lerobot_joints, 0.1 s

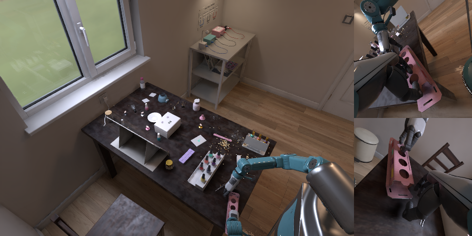R joints 23 39 -34 104 63 -60 -36, 425 -165 757, 1 4 -100, 41 91 4, 23, tips 16 21 107, 16 73 108, 6 43 74. L joints 38 28 -62 111 49 -64 -15, 361 8 777, 0 0 -100, -19 98 0, 16, tips 17 -25 106, 17 -68 107, 6 -44 74. Torso joints 285. Base. Camera 454 541 2058, 31 -64 -71, -90 -44 0
{"right_j1.pos": 22.6, "right_j2.pos": 39.2, "right_j3.pos": -33.5, "right_j4.pos": 104.4, "right_j5.pos": 62.7, "right_j6.pos": -60.4, "right_j7.pos": -35.9, "right_grip.pos": 24, "right_thumb_x.pos": 16.4, "right_thumb_y.pos": 20.6, "right_thumb_z.pos": 106.8, "right_index_x.pos": 16.5, "right_index_y.pos": 73.0, "right_index_z.pos": 107.8, "right_middle_x.pos": 6.2, "right_middle_y.pos": 43.5, "right_middle_z.pos": 74.0, "left_j1.pos": 38.1, "left_j2.pos": 27.5, "left_j3.pos": -61.8, "left_j4.pos": 110.9, "left_j5.pos": 48.7, "left_j6.pos": -63.8, "left_j7.pos": -15.4, "left_grip.pos": 16, "left_thumb_x.pos": 16.9, "left_thumb_y.pos": -25.5, "left_thumb_z.pos": 106.3, "left_index_x.pos": 17.1, "left_index_y.pos": -68.4, "left_index_z.pos": 107.5, "left_middle_x.pos": 6.2, "left_middle_y.pos": -43.6, "left_middle_z.pos": 74.4, "t1.pos": 285.2, "forward.pos": 0.0, "left.pos": 0.0, "turn_left.pos": 0.0}

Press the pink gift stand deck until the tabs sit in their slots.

{"right_j1.pos": 22.3, "right_j2.pos": 37.0, "right_j3.pos": -35.1, "right_j4.pos": 104.2, "right_j5.pos": 59.4, "right_j6.pos": -59.5, "right_j7.pos": -34.6, "right_grip.pos": 24, "right_thumb_x.pos": 16.4, "right_thumb_y.pos": 20.6, "right_thumb_z.pos": 106.8, "right_index_x.pos": 16.4, "right_index_y.pos": 73.3, "right_index_z.pos": 107.1, "right_middle_x.pos": 6.2, "right_middle_y.pos": 43.4, "right_middle_z.pos": 74.1, "left_j1.pos": 38.0, "left_j2.pos": 27.3, "left_j3.pos": -62.3, "left_j4.pos": 110.1, "left_j5.pos": 48.3, "left_j6.pos": -63.9, "left_j7.pos": -15.5, "left_grip.pos": 20, "left_thumb_x.pos": 16.8, "left_thumb_y.pos": -25.6, "left_thumb_z.pos": 106.3, "left_index_x.pos": 15.1, "left_index_y.pos": -75.0, "left_index_z.pos": 111.4, "left_middle_x.pos": 6.3, "left_middle_y.pos": -43.7, "left_middle_z.pos": 73.8, "t1.pos": 284.9, "forward.pos": 0.0, "left.pos": -0.2, "turn_left.pos": 0.0}
